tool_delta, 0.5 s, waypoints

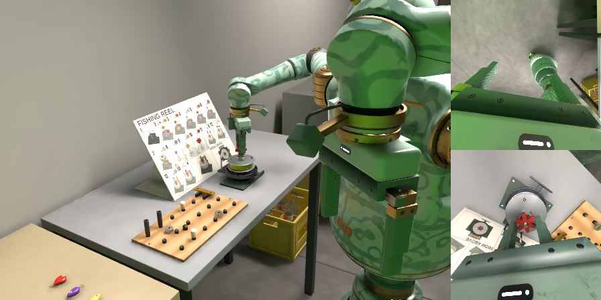R 34 542 1335, 0 100 0, 21 0 -98, 37. L 141 269 393, 0 100 0, -29 0 96, 110. Base. Camera 670, -1 38 92, 100 4 0

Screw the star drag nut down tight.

R500501501500500436510 L500500500 B500500500
